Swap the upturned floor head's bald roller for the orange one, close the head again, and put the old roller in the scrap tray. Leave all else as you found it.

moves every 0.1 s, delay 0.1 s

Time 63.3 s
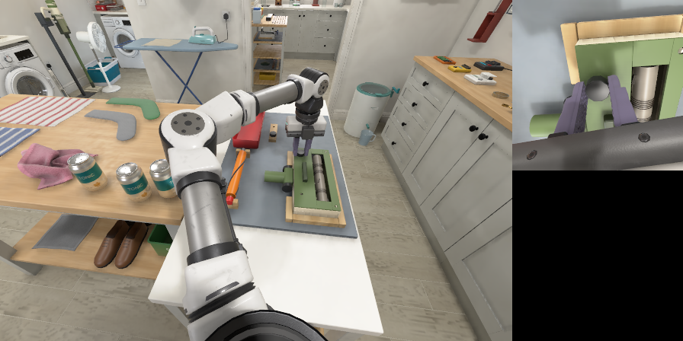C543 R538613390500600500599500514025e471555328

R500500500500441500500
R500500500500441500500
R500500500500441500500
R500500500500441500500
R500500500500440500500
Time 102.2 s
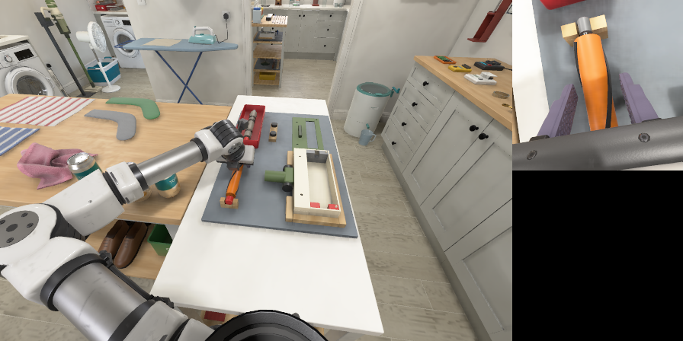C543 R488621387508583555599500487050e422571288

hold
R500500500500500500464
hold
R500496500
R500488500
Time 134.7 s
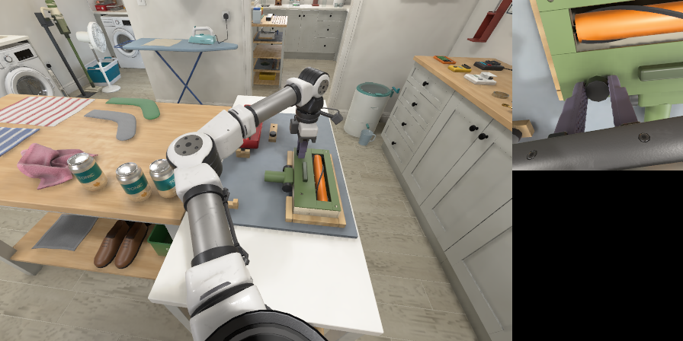C543 R538613389500600500488500401025e470569331

R500500500500559500500
R500500500500560500500
R500500500500560500500
R500500500500559500500
R500500500500559500500
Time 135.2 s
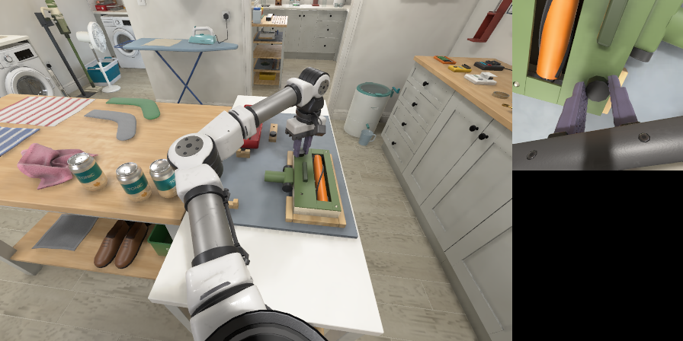C543 R538613389500600500405500468025e471569331

R500500500500560499500
R500500500500560499500
R500500500500555500500
R500500500500534500500
R500500500500512499500
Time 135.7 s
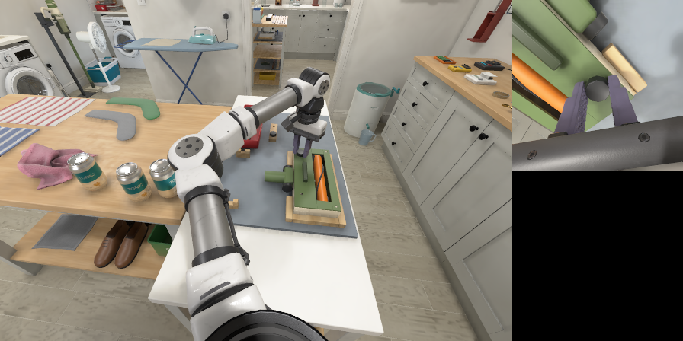C543 R538613389499600500424499566025e471570331

hold
hold
R500500500500493500510
R500500500500483500507
R500500500500465500500e500502500
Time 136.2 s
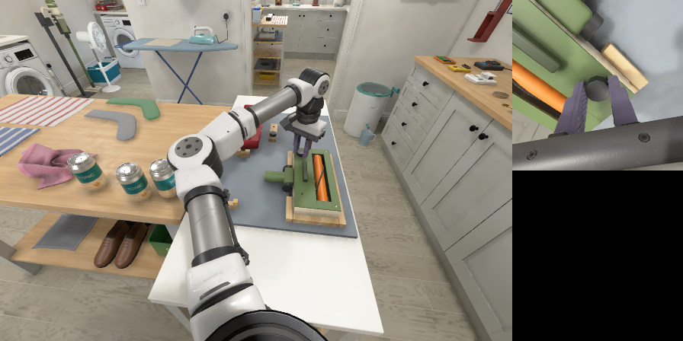C543 R538613389499600500423499563025e471570331

R500500500500449500500
R500500500500442500500
R500500500500441500500
R500500500500440499500
R500500500500440499500e499501500
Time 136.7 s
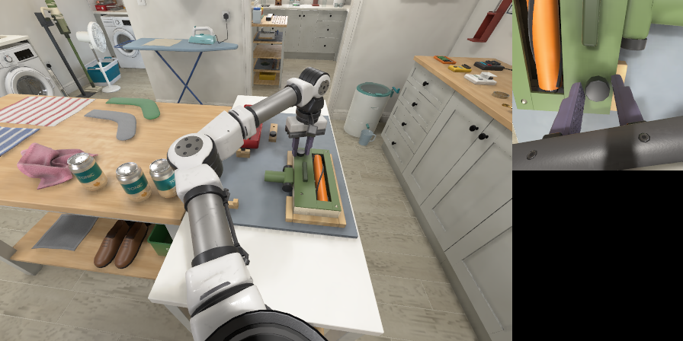C543 R538613389499600500404500471032e471570331

R500500500500441500500
R501500500500441500500
R500500500500440500500
R500500500500440500500
R500500500500441500500
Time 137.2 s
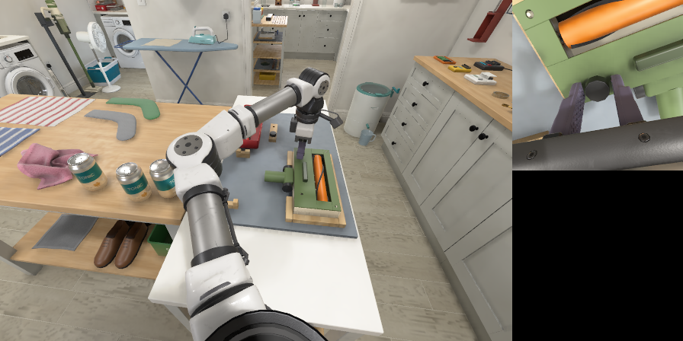C543 R538613389500600500485500401032e470569330

R500500500500441500500e500501500
R500500500500441500500
R500500500500441500500
R500499500500440500500
R500500500500440500500
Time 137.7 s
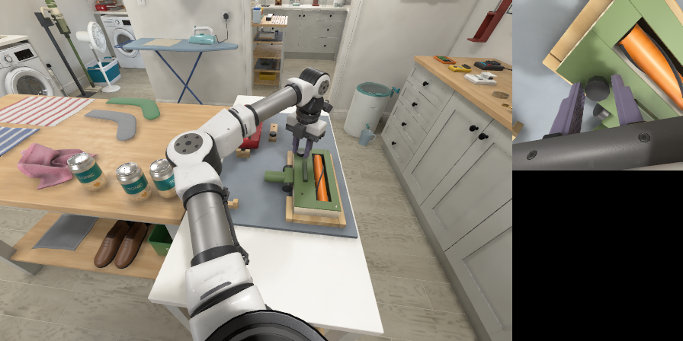C543 R538613389499600500582501443032e471568330

R500500500500441500500
R500500500500441500500
R500500500500440500500e500499500
R500500500500440500500
R500500500500441500500
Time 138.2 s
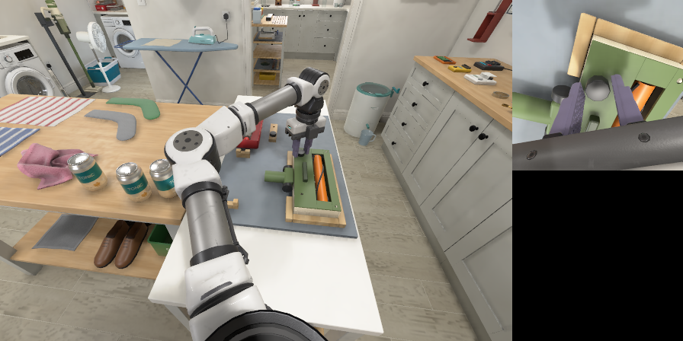C543 R538613389500600500587500550032e470566330

R500500500500441500500
R500500500500441500500
R500500500500446500468
R500500500500473500500
R500500500500504500500
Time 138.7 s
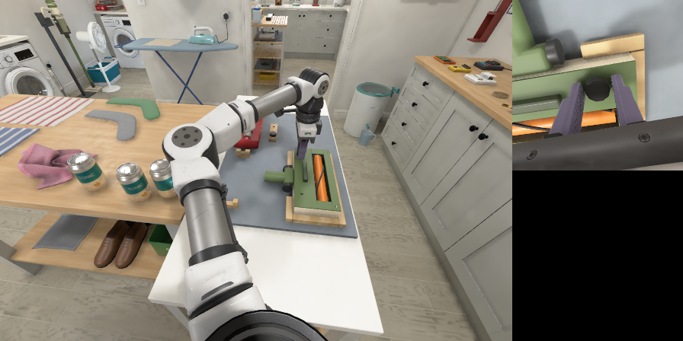C543 R538613389500600500503500600032e470563330

R500500500500533500500
R500500500500551500500
R500500500500558500500e501508502
R500500500500559500500
R500500500500560500500
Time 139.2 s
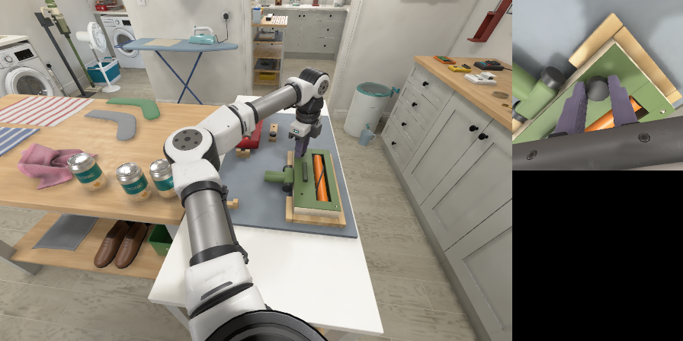C543 R538613389500600500571500570025e470565330

R500500500500560500500
R500500500500559500500
R500500500500559500500
R500500500500560500500
R500500500500560500500
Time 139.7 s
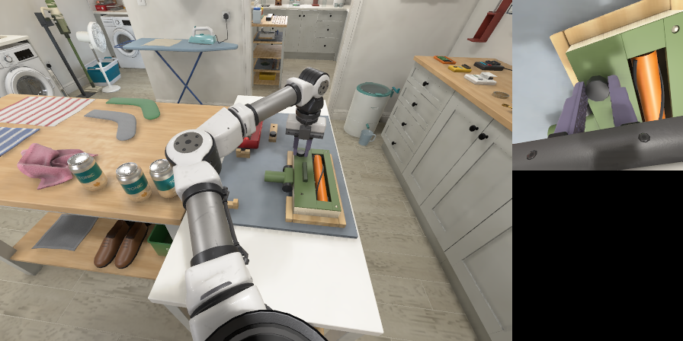C543 R538613389500600500594500466025e470567330

R500500500500559500500
R500500500500559500500
R500500500500560499500
R500500500500560499500
R500500500500559500500
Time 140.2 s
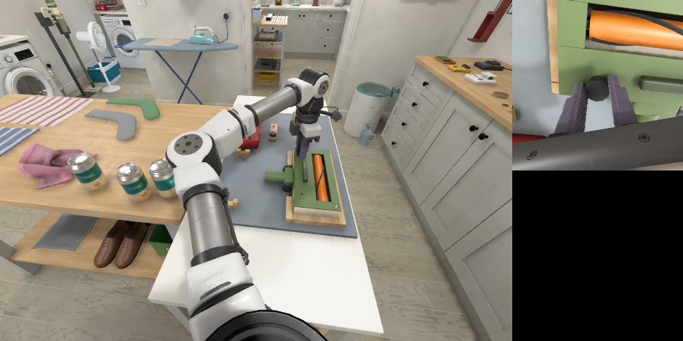C543 R538613389500600500510500401025e470568330

R500500500500559500500
R500500500500560500500
R500500500500560500500
R500500500500559500500e501505501
R500500500500559500500
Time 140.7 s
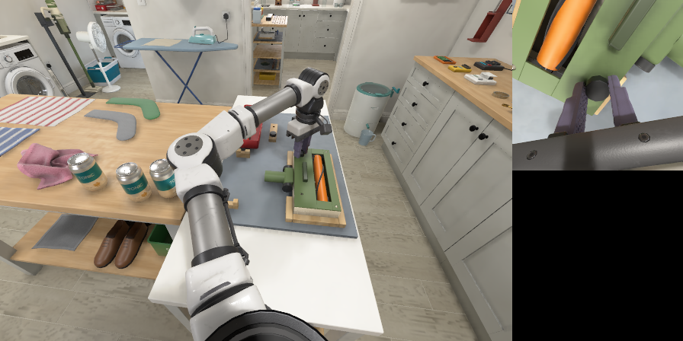C543 R538613389500600500415500447025e471569331

R500500500500560500500
R500500500500560500500
R500500500500559500500
R500500500500554500510
R500500500500527500507
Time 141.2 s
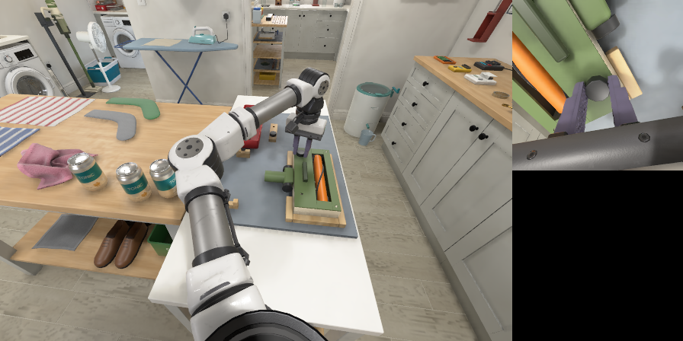C543 R538613389500600500415500553025e471571331

R500500500500495500500
R500500500500467500500
R500500500500449500500
R500500500500442500500e500500500
R500500500500441500500
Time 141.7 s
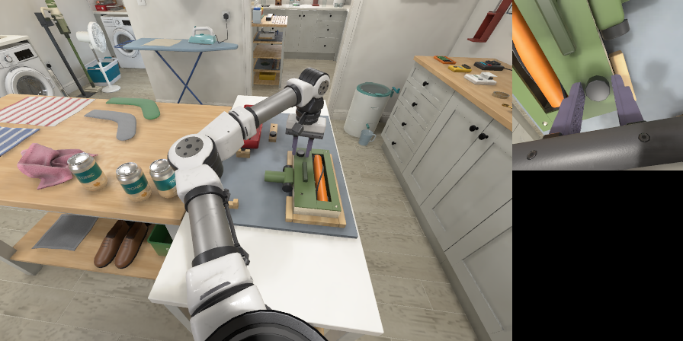C543 R538613389500600500401500515032e471570331

R500500500500441500500
R500500500500441500500
R500500500500440500500e500500500
R500500500500440500500
R500500500500441500500
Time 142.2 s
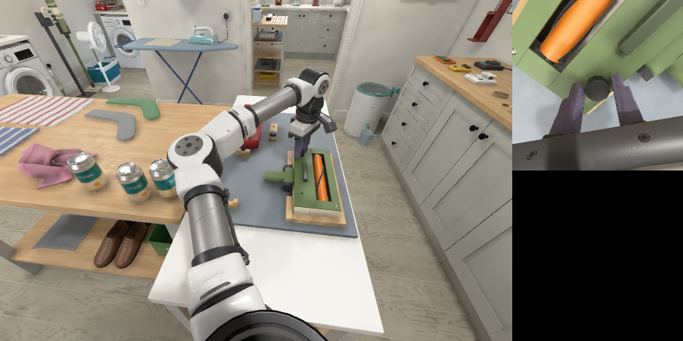C543 R538613389500600500444500417032e471569331

R500500500500441500500
R500500500500440500500
R500500500500440500500e498500499
R500500500500441500500
R500500500500441500500
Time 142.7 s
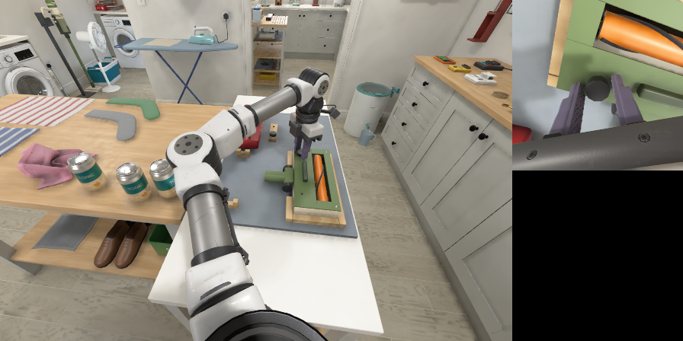C543 R538613389500600500550500413032e470569330

R500500500500441500500
R500499500500441500500
R500500500500440500500e500499500
R500500500500440500500
R500500500500441500500
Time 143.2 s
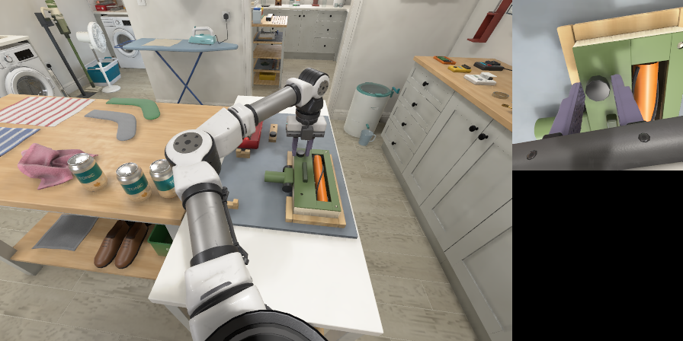C543 R538613389500600500600500507032e470567330

R500500500500441500500
R500500500500441500500
R500500500500440500500
R500500500500440500500e500500500
R500500500499445500500
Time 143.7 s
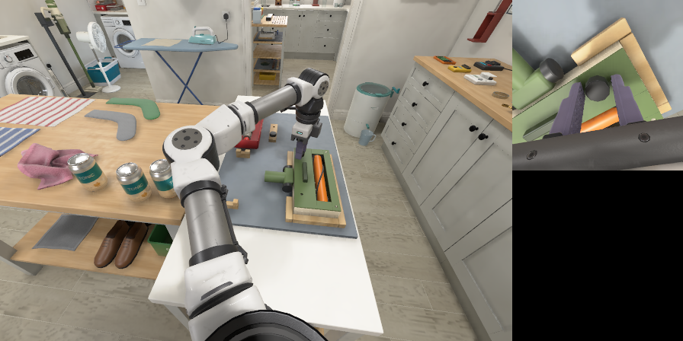C543 R538613389500600501537499593032e470565330

R500500500499466500500
R500500500500488500500
hold
R500500500500500500500
hold
R500500500500501500468
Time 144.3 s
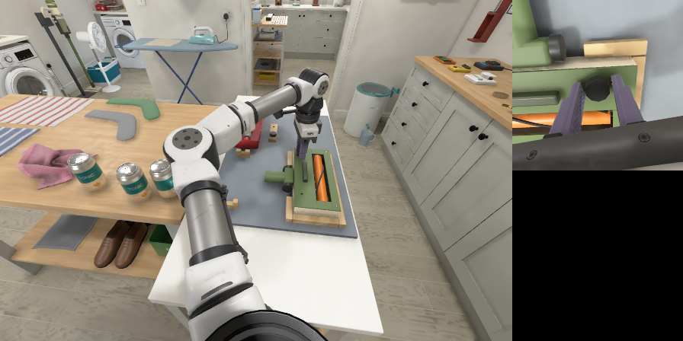C543 R538613389500600500496500600032e470565330

R500500500500508500500
R500500500500517500500
R500500500500535500500
R500500500500551500500
R500500500500558500500
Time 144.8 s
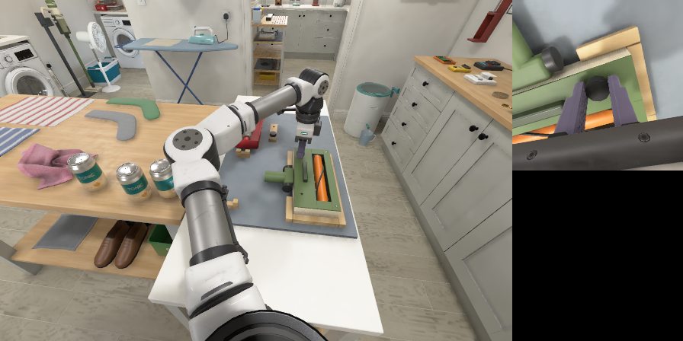C543 R538613389500600500535500594025e470565330

R500500500500559500500
R500500500500559500500
R500500500500559500500
R500500500500560500500
R500500500500560499500
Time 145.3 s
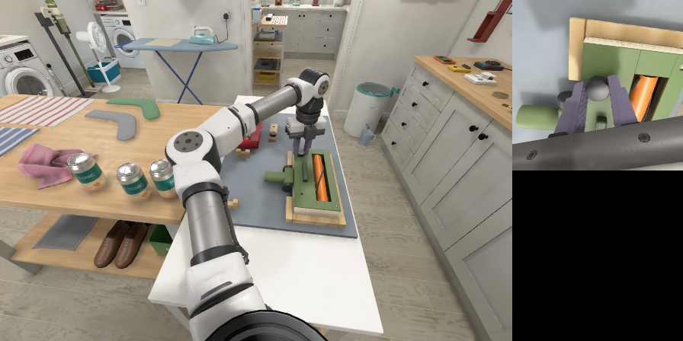C543 R538613389499600500599501511025e470567330

R500500500500559499500
R500500500500559500500
R500500500500560499500
R500500500500560499500
R500500500500559500500
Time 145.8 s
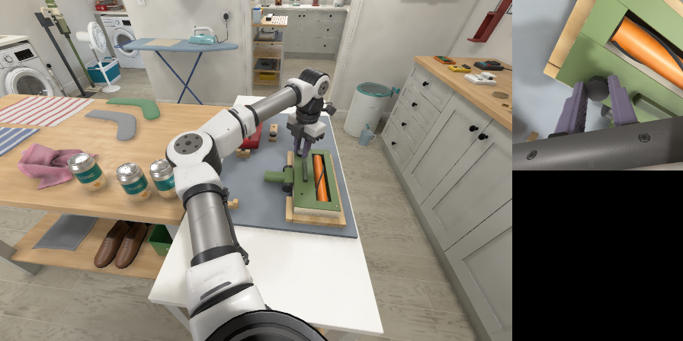C543 R538613389500600500552500415025e470568330

R500500500500559500500
R500500500500560500500e501505501
R500500500500560500500
R500500500500559500500
R500500500500559500500
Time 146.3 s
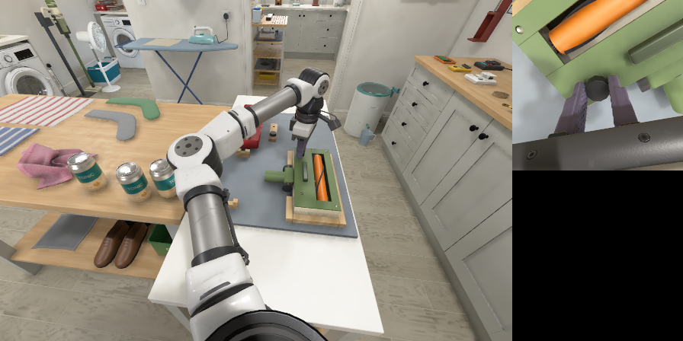C543 R538613389500600500446500416025e470569331

R500500500500560500500
R500500500500560500500
R500500500500559500500
R500500500500559500500
R500500500500560500500
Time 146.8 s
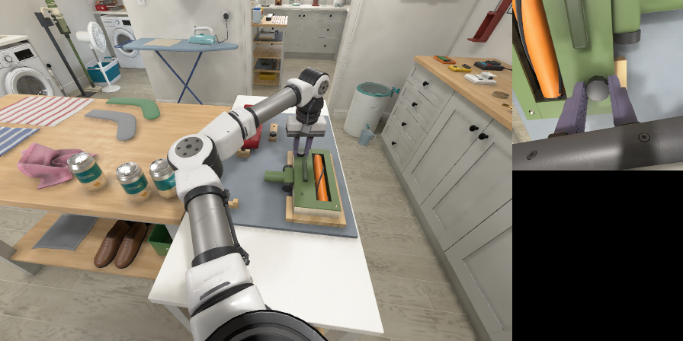C543 R538613389500600500401500511025e471570331

R500500500500554500510
R500500500500527500507
R500500500500496500500
R500500500500467500500
R500500500500449500500e501502501
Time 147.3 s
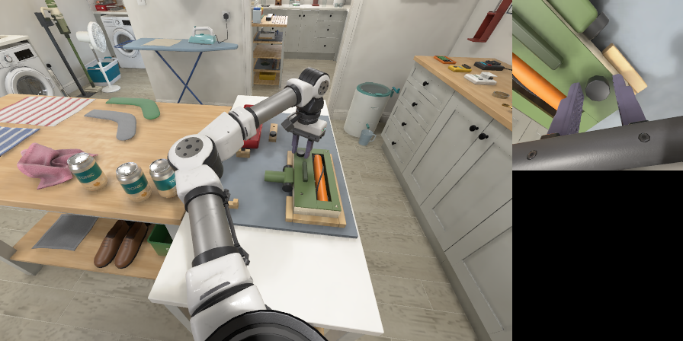C543 R538613389500600500416500554032e471570331

R500500500500442500500
R500501500500441500500
R500500500500441500500
R500500500500440500500
R500500500500440500500
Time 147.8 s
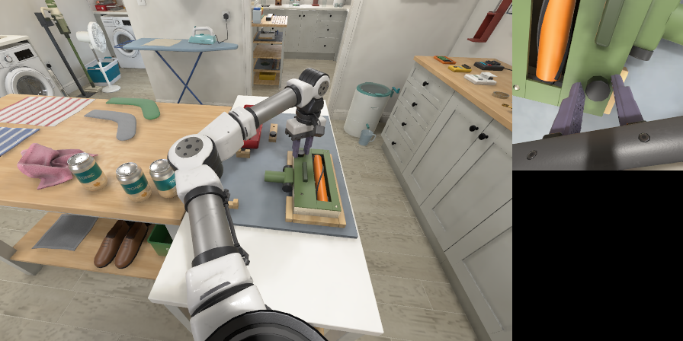C543 R538613389500600500413500451032e471570331

R500500500500441500500
R500500500500441500500e500501500
R500500500500440500500
R500500500500440500500
R500500500500441500500
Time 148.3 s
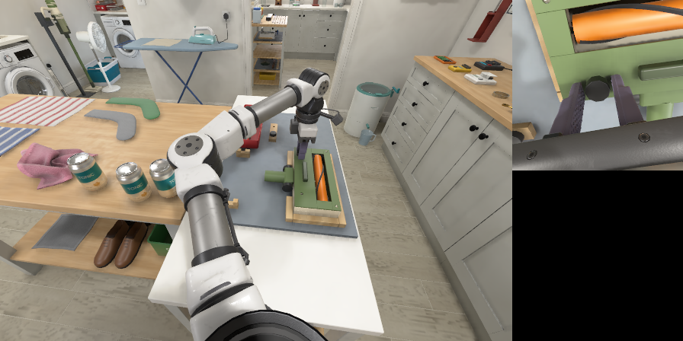C543 R538613389500600500507500400032e471569331

R500500500500441500500
R500500500500441500500
R500500500500440500500e500499500
R500500500500440500500
R500500500500441500500
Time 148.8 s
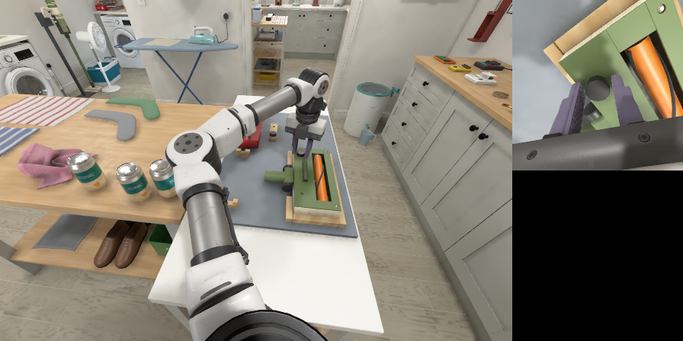C543 R538613389500600500593500463032e470567330

R500500500500441500500
R500500500500441500500e501499501
R500500500500441500500
R500500500500440500500
R500500500500440500500
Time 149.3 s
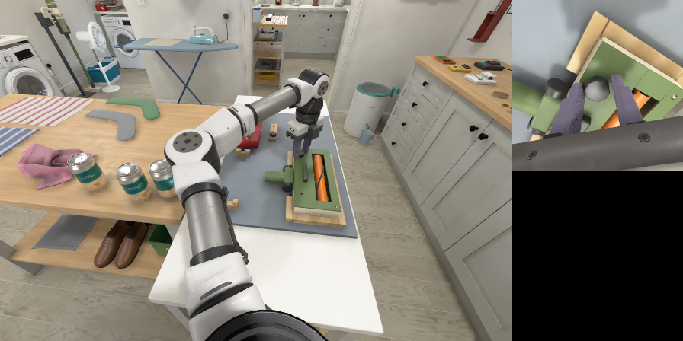C543 R538613389500600500574500567032e470567330

R500499500500441500500
R500500500500446500468
R500500500500473500500
R500500500500505500500
R500500500500533500500
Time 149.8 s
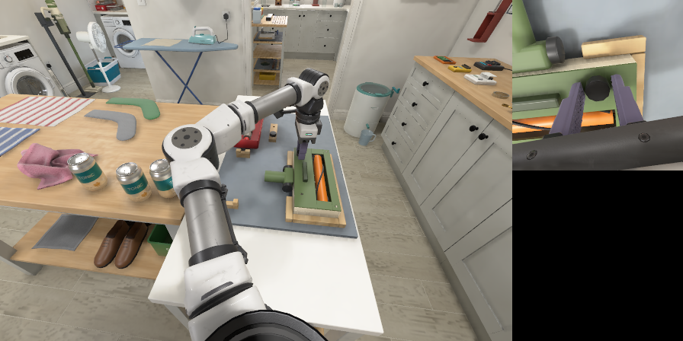C543 R538613389500600501505499600032e470564330

R500500500500550500500
R500500500500558500500e501507502
R500500500500559500500
R500500500500559500500
R500500500500560500500
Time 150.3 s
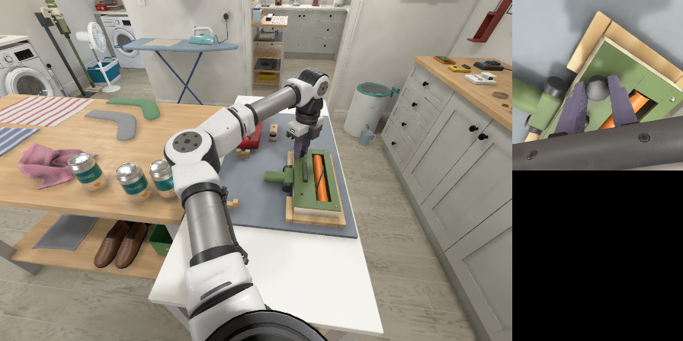C543 R538613389500600500585500553025e470567330

R500500500500560500500
R500500500500559500500
R500500500501559500500
R500500500501560500500
R500500500500560500500
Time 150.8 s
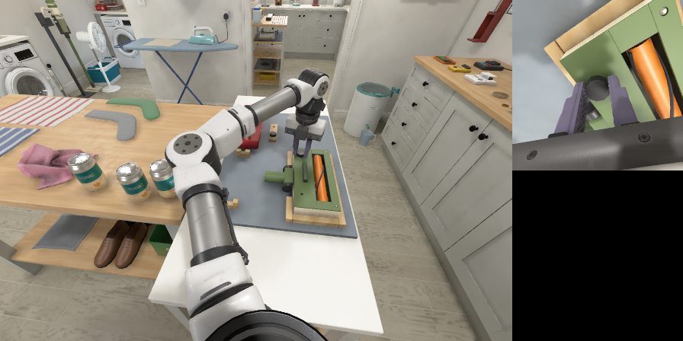C543 R538613389500600500584500446025e470568330

R500500500500560500500
R500500500500559500500
R500500500500559500500
R500500500500560500500e501506501
R500500500500560500500
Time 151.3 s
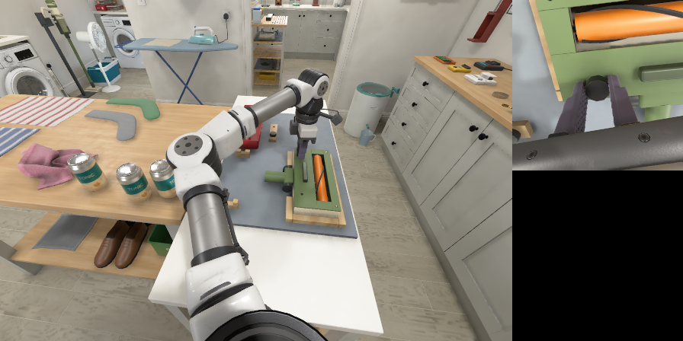C543 R538613389500600500488500401025e470569330

R500500500501559500500
R500500500501559500500
R500500500500560500500
R500500500500560500500
R500500500500560500500
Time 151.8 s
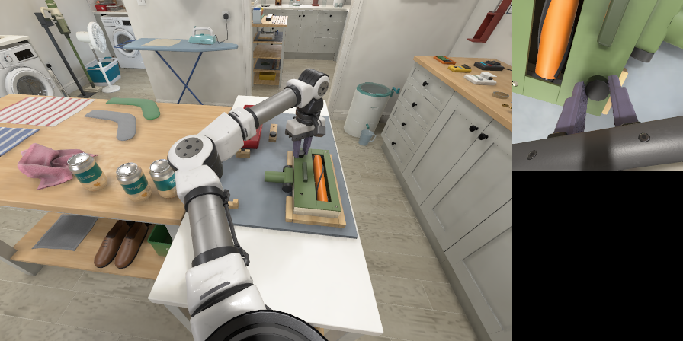C543 R538613390500600500406500466026e471570331

R500500500500561500500
R500501499500561500500
R500501499500557500500
R500501500500536500500
R500501500500514500500
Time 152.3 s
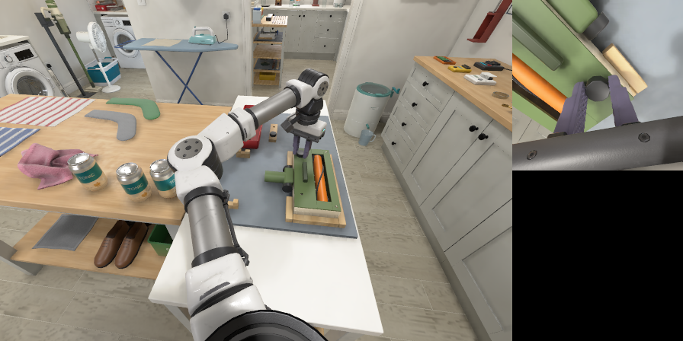C543 R538613389500600500424500565026e470571331

hold
hold
R500501500500493500510
R500501500500483500507
R500501500500466500500e501502501
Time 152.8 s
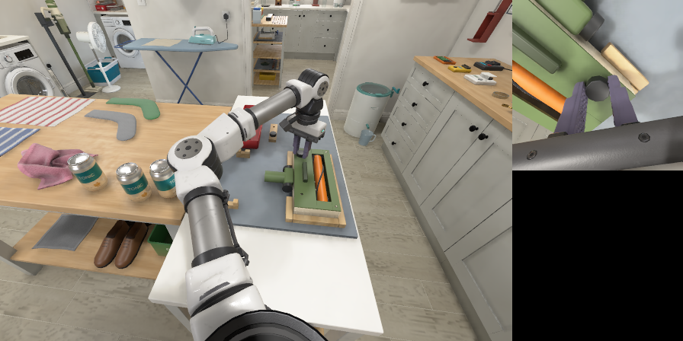C543 R538613389500600501422500563025e470571331

R500501500499449500500
R500500500499442500500
R500499500500441500500
R500499500500441500500
R500500501500441500500
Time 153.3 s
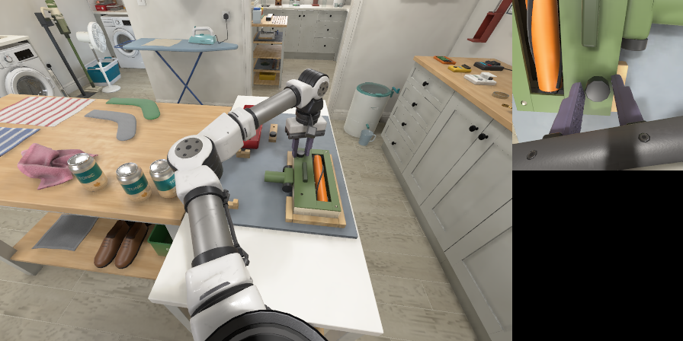C543 R538613389500600500404500472032e470571331

R500500501500441500500e500502500
R500500500500441500500
R500501500500441500500
R500500500500446500468
R500500500500473500500
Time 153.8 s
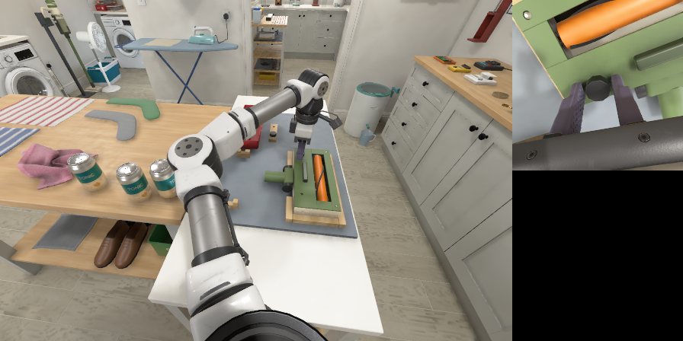C543 R538614390500600500482500402032e470570331

R500500500500505500500
R500500500500532500500
R500500500500550500500
R500500500500558500500
R500500500500560500500
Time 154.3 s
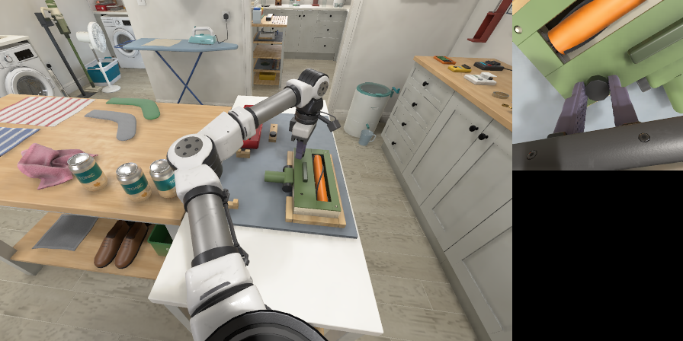C543 R538613390500600500446500416026e470570331

R500501500500560500500
R500501499500560500500
R500501500500560500500
R500501500500560500500
R500501500500561500500
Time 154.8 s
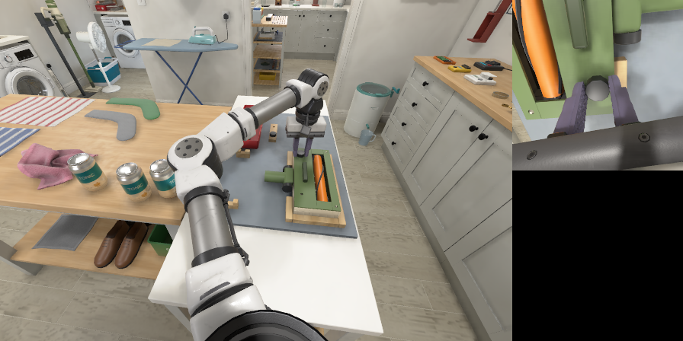C543 R538613390500600500401500511026e470570331

R500501500500557500500
R500501500500536500500
hold
hold
hold
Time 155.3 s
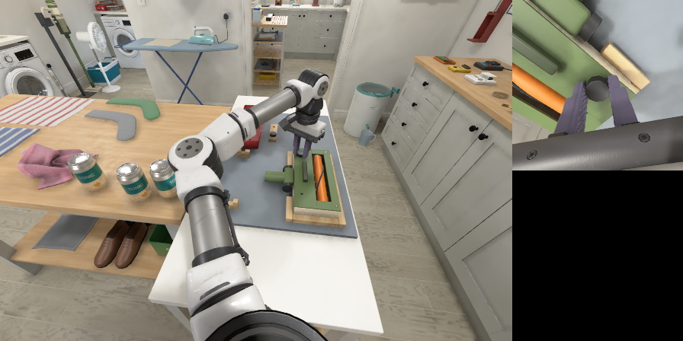C543 R538613390500600500427500568025e471571331

R500500500500501500511
hold
hold
hold
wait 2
R500495500e502501501
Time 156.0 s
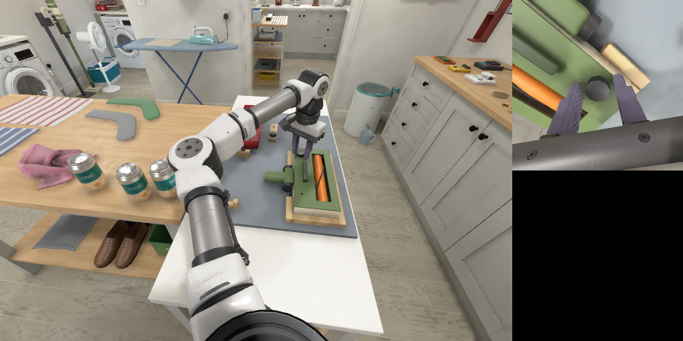C543 R538613389500600500428500569036e471571331

R500485500
R498481504501493500500
R495483510503481499500
R492491516505467498500
R491498520507455497500
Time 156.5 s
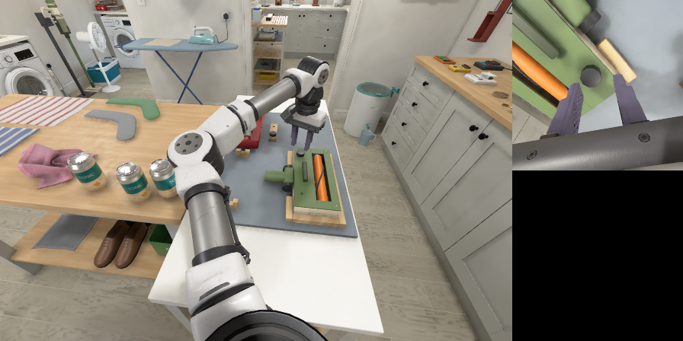C543 R537606392501600503415499553036e471568331

R491504521507448495500
R491505522508446493500
R490505522507445491500e493507498
R490505521507445489500e494508499
R490505521507446488500e493509498
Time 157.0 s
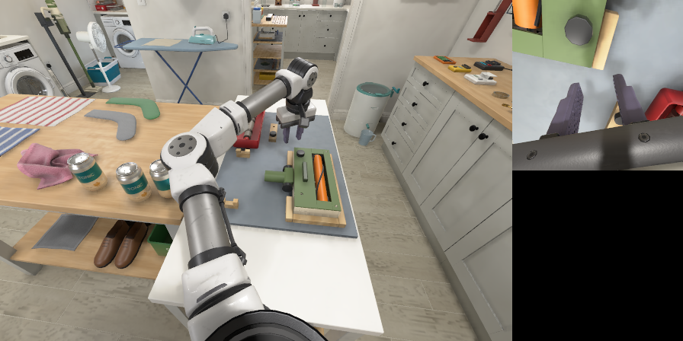C543 R532608404503598518409510459036e468568330

R491504521507447486500
R491504521507447484500
R490504521506448482500
R490504521506448480500
R491505521506449479500
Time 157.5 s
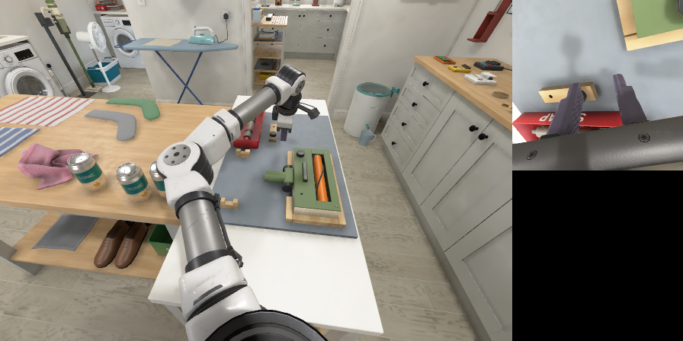C543 R527610416505594534491534407036e465573329

R491504521506450478500
R490504521505450476500e498518500
R490504522505451474500
R491505522505452472500
R492503519505457475500
